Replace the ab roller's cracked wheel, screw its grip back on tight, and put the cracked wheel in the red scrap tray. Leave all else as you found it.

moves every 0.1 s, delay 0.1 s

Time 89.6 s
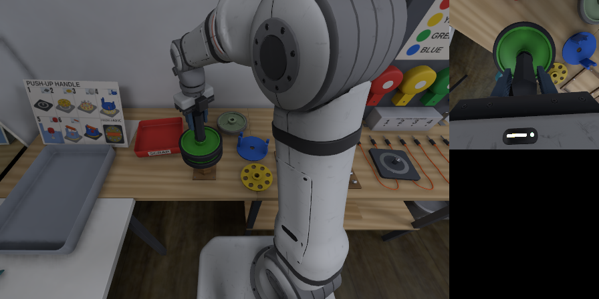C551 R479615368500600499575501567045e522518295

R500499500500488500500
R500499500500466500500
R500500500500451500500
R500500500500447500500
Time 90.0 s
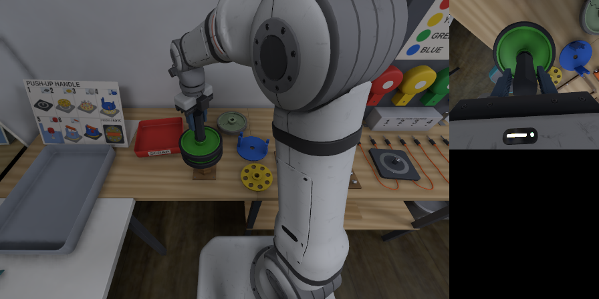C551 R479615368500600499557501582045e522518295

R500500500500447500500
R500500500500446500500
R500500500500446500500
R500500500500446500500
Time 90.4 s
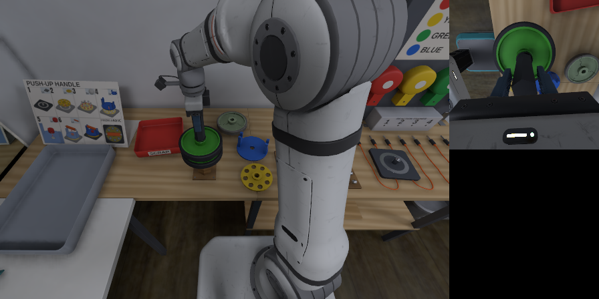C551 R478615368500600499482501598045e522518295

R500500500500446500500
R500499500500446500500
R500499500500446500500
R500500500500446500500
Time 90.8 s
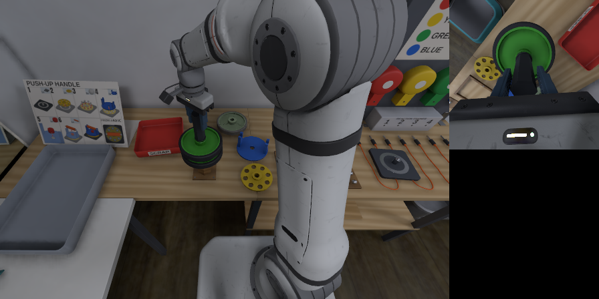C551 R478615368500600499416500555045e522518294

R500500500500446500500
R500500500500446500500
R500500500500447500500
R500500500500447500500
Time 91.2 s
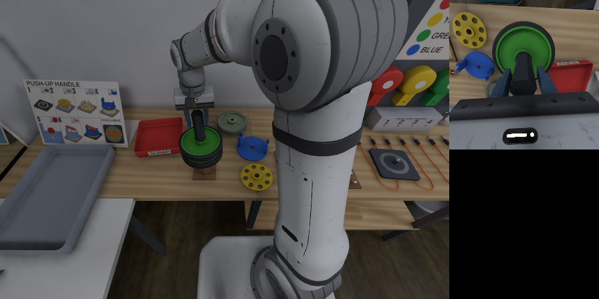C551 R478615368499600499403499477045e522518295

R500500500500446500500
R501500500500446500500
R501499499500446499500
R500499499500446499500
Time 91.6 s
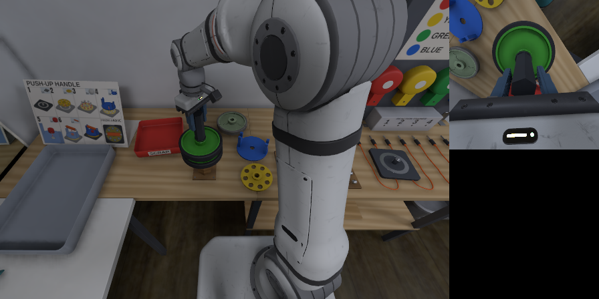C551 R479615368499600499449499414045e522518295

R499500500500446500500
R500500500500446501500
R500500500500446500500
R500500500500446500500
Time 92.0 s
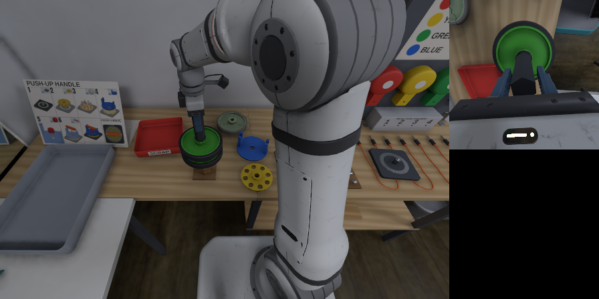C552 R479615368500600499536499407045e522518295

R500500500500446500500
R501500500500446500500
R500499500500458500500
R500500500500480500500
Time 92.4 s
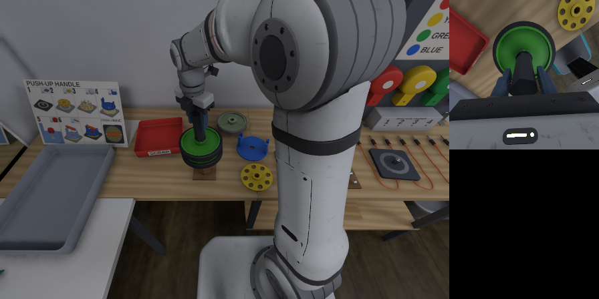C551 R479615368500600499588499453045e522518295

R500500500
hold
hold
R500500500500500500460
R500500500500500500460
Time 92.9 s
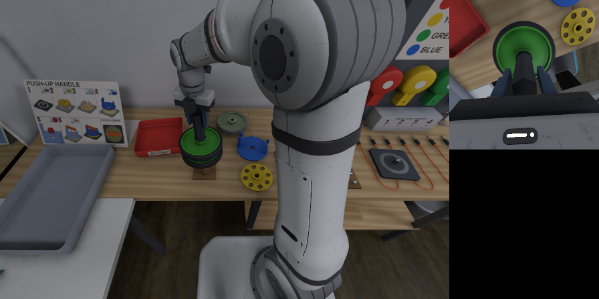C551 R479615368500600499595499469045e522518295

R500500500500500500460
R500500500500500500463
hold
hold
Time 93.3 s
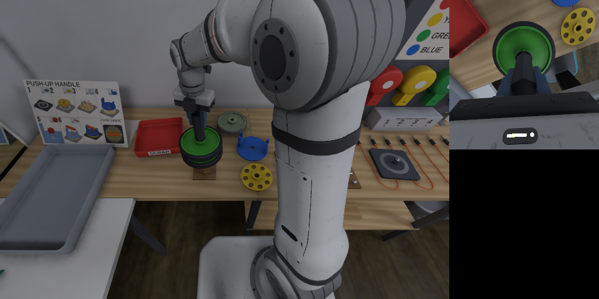C551 R479615368500600499595500469032e522518295

R500500500500512500500
R500500500500533500500
R500500500500549500500
R500500500500554500500
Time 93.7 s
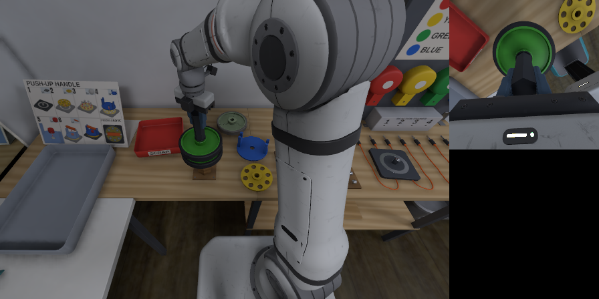C551 R479615368500600499580499440032e522518295

R500500500500554500500
R500500500500554500500
R500500499500554500500
R500500499500554500500
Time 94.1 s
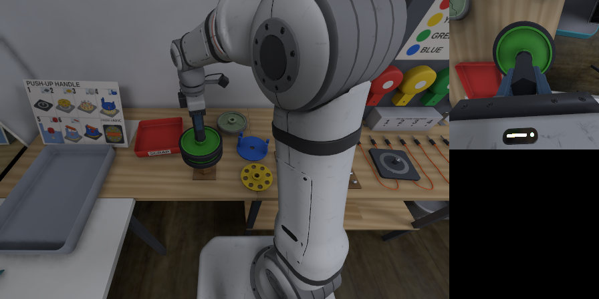C551 R479615368500600499512499401032e522518295

R500500499500554500500
R500500500500554500500
R500500500499554500500
R500500500499554500500
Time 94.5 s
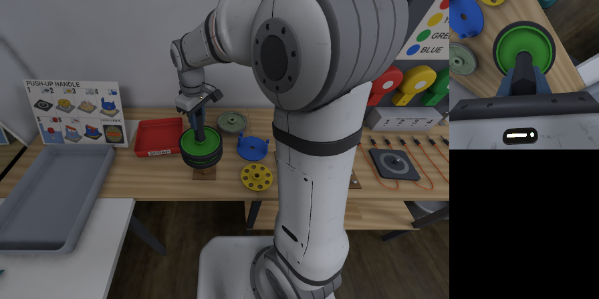C551 R479615368500600499437499422032e522518294

R500500499500554500500
R500500499500554500500
R500500499499554500500
R500500499499554500500
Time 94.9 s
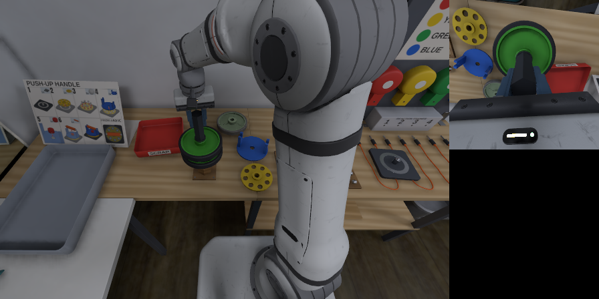C551 R479615368500600500400500492032e522518294

R500500499499554500500
R500500499499554500500
R500500499499554501500
R499500499499554501500
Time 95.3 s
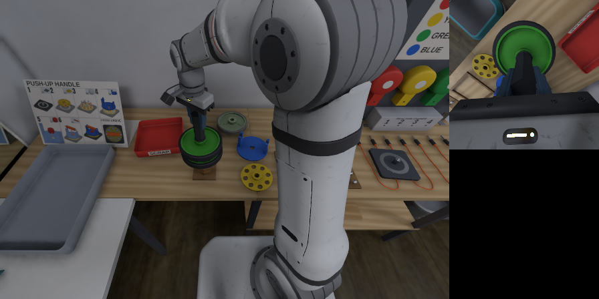C552 R479615368500600500432500573032e522518294

R499500499499554501500
R499500499499554501500
R499500499500554501500
R499500499500554501500
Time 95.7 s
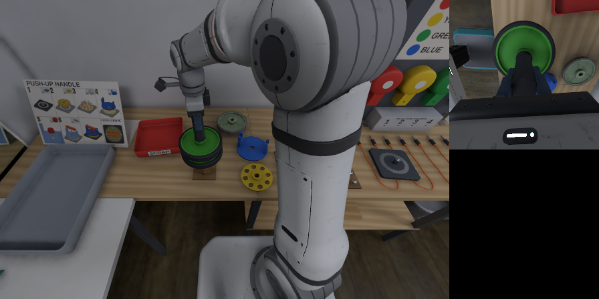C552 R479615368500600500506500600032e522518294

R499500500500554501500
R500500500500554501500
R500500500500542501500
R500500500500520501500
